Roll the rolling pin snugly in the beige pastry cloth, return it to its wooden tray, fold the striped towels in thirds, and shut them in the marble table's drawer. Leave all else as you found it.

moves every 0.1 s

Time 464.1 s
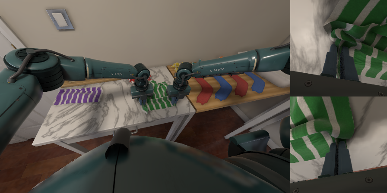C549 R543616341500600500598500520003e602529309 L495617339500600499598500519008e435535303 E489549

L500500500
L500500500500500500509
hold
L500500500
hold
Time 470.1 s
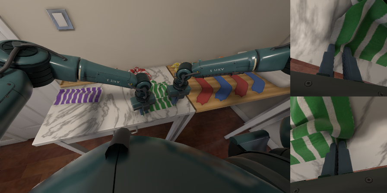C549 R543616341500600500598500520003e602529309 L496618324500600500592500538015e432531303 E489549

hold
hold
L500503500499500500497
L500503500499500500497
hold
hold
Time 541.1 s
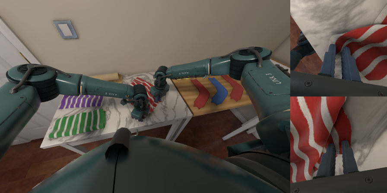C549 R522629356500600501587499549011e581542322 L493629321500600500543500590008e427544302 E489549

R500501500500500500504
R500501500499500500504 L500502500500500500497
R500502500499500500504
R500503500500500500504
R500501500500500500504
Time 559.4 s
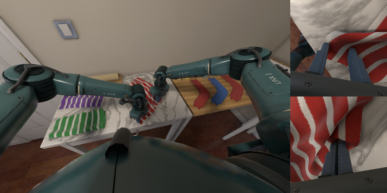C549 R522628356501600501587499549002e580542322 L491629321500600500543500590034e425544302 E489549

hold
hold
hold
L500502500500500500497
hold
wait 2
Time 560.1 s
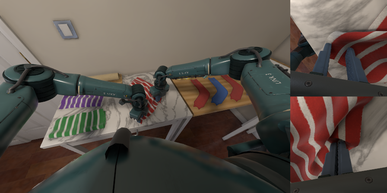C549 R522628356501600501587499549002e580542322 L491629321500600500543500590027e425544302 E489549

L500502501500500500496
hold
hold
hold
L500502500500501500496
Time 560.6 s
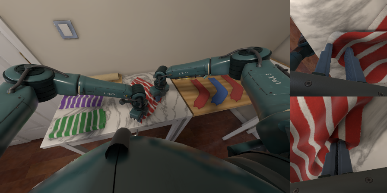C549 R522628356501600501587499549002e580542322 L491629321500600500543500590019e425544302 E489549

hold
L500502500500500500500
hold
L500502500500500500496
hold
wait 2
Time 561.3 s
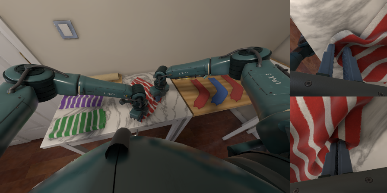C549 R522628356501600501587499549002e580542322 L491629321500600500543500590016e426544302 E489549

L500502500500500500495
hold
hold
hold
L500502500500500500497
L500502500500500500497
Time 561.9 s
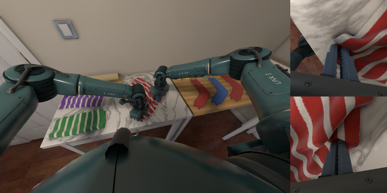C549 R522628356501600501587499549002e580542322 L491629321500600500543500590007e426544302 E489549

L500502500500500500497
hold
hold
hold
L499502499500500500497
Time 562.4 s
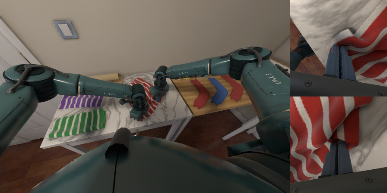C549 R522628356501600501587499549002e580542322 L491629321500600500543500590002e426544302 E489549

hold
hold
L500502500499500500504
hold
hold
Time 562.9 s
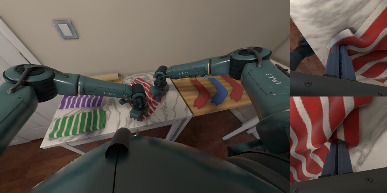C549 R522628356501600501587499549002e580542322 L491629321500600500543500590002e425544302 E489549

hold
hold
R501491498 L497491502500506500500
R502479496e507486498 L494479504500511500500
R501472495e508482497 L491471505501513500500e495489500
R500471493e507483497 L490471504501514500500e489480497
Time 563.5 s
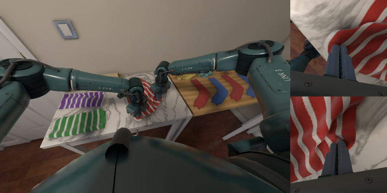C549 R522619354500600501587499549002e583536321 L489620322499600500556500583002e423539301 E489549

R498470491500502500500 L487470505501515500500
R495468491501504501500 L485468505502517501500
R493468488502506501500 L483468504502517501500
R492467488502506500500 L482467504502518501500
R492466488502506500500 L481466504502518502500
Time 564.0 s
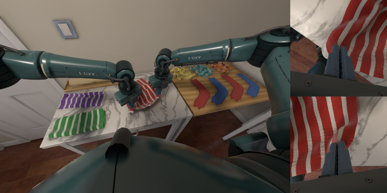C549 R519602348499600504591499542002e586528319 L480603325499600504579498561002e414528298 E489549

R492467488502506500500 L482466503502518502500
R492467488502506501500 L482467504502517501500
R492469488502505501500e500481496 L483469504502516501500
R495481492501503500500 L489481502501511501500
R498493497 L496493501
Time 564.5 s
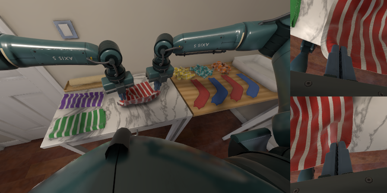C549 R515589343499600507594498534002e586520318 L473589326499600507592499539002e406521293 E489549

hold
hold
hold
hold
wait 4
R498487496501502500500 L496487497501502500500
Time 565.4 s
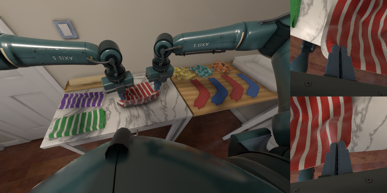C549 R515589343499600507594499534002e586520317 L473589326498600507592499539002e406521293 E489549

R497473491501503501500 L493473495501504500500
R496466488501503501500 L490466493501504501500
R496467488500503500500 L491467493501504501500
R496468489500503500500 L491467494501504501500e492482488
R496468489501503500500 L490467495500504501500e493482488
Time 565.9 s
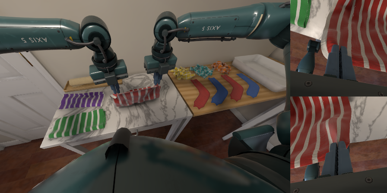C549 R513573337498600509596499529002e587513315 L468573323498600509594499533002e401513287 E489549

R496467489501502500500 L491467494501504501500
R496467489501502500500 L491468494501505501500
R496469489501503500500e497483493 L491469493501505501500
R497471489501503500500e497484493 L491470493500504501500
R498473488e497485493 L493473490500503501500
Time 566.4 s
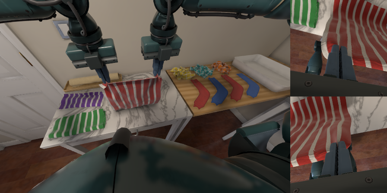C549 R511556331498599511597500524002e586504312 L464556320498599511597499525002e398506281 E489549

R498476487500501500500 L494476489
R499478487 L495478488501501501500
R500479487501501499500 L495479488501501501500
R500480487 L495480487
R500480486501501499500 L496480487500502501500
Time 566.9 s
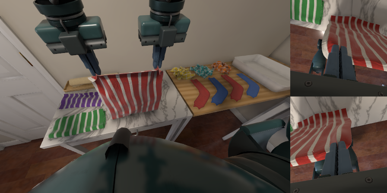C549 R509543324497599512598500522002e585498308 L462544314498599512597499523002e396501276 E489549

R500480487 L495480487
R501480487 L495480487501501501500e498489489
R501481487501501499500 L495480487501501502500e498488488
R501480486 L495480487
R501480486e498487491 L495480487500501502500
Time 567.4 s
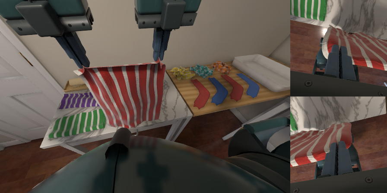C549 R508532317497599513598500520002e583493305 L461533307498599514598499521002e394496271 E489549

R501482488501500499500 L495481488500501501500
R501489493 L495489492
R502496498500500499500 L496496497
hold
hold
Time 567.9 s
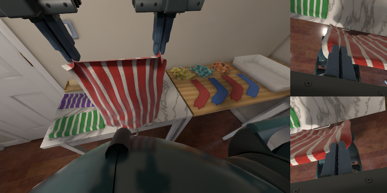C549 R508527313496599514598501520002e583490303 L460527303499599514598499520002e394495269 E489549

hold
hold
hold
hold
hold
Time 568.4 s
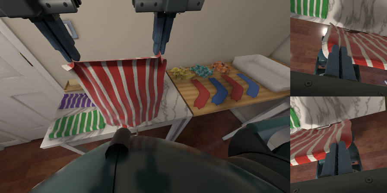C549 R508527313496599514598501520002e583490303 L460527303499599514598499519002e394495269 E489549

hold
hold
hold
hold
hold
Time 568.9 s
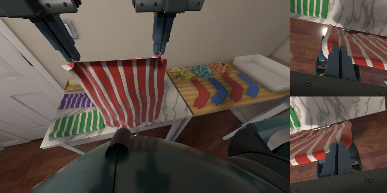C549 R508527313496599514598501520002e583490303 L460527303499599514598499519002e394495269 E489549

hold
hold
hold
hold
hold
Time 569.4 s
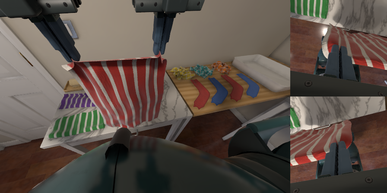C549 R508527313496599514598501520002e583490303 L460527303499599514598499519002e394495269 E489549

hold
hold
hold
hold
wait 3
R503502497 L499502496
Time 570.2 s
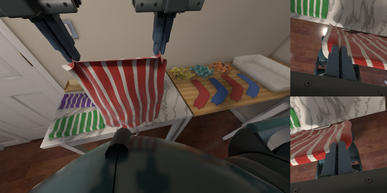C549 R508527313496599514598501520002e583490303 L460527303499599514598499519002e394495269 E489549

R503504492499500498500 L500504491498500501500
R504504489498500498500 L500504488
R503504489 L500504488498500501500
R503504489498500499500 L500504489498500501500
R503504489498500499500 L501504489497500501500
